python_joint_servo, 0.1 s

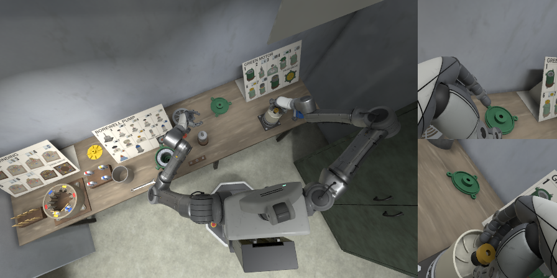R joints 100 67 -136 112 25 -3 71, 613 -236 181, 1 -1 -100, 65 76 0, 35, tips 14 25 134, 26 76 135, 6 76 135, -11 44 71. L joints 9 40 -2 139 46 -72 74, 553 237 290, 19 -74 -64, -97 -25 0, 21, tips 14 -25 134, 17 -77 135, 7 -47 80, -11 -44 71. Torso joints 812. Base. Camera 97 202 1436, 28 -1 -96, -7 -100 -1
right.servo_j([1.744, 1.178, -2.368, 1.951, 0.437, -0.052, 1.243])
right.gripper.move(0.035)
right.move_thumb(0.014, 0.025, 0.134)
right.move_index(0.026, 0.076, 0.135)
right.move_middle(0.006, 0.076, 0.135)
right.move_ring(-0.011, 0.044, 0.071)
left.servo_j([0.151, 0.707, -0.030, 2.425, 0.808, -1.257, 1.295])
left.gripper.move(0.021)
left.move_thumb(0.014, -0.025, 0.134)
left.move_index(0.017, -0.077, 0.135)
left.move_middle(0.007, -0.047, 0.080)
left.move_ring(-0.011, -0.044, 0.071)
torso.move(0.812)
base.move(0.000, 0.000, 0.000)

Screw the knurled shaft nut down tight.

right.servo_j([1.770, 1.076, -2.462, 1.677, 0.165, 0.484, 1.166])
right.move_thumb(0.015, 0.025, 0.134)
right.move_index(0.025, 0.076, 0.135)
right.move_middle(0.006, 0.077, 0.135)
right.move_ring(-0.011, 0.044, 0.070)
left.servo_j([0.153, 0.706, -0.032, 2.426, 0.807, -1.259, 1.296])
left.move_thumb(0.015, -0.025, 0.134)
left.move_index(0.017, -0.076, 0.135)
left.move_ring(-0.011, -0.043, 0.071)
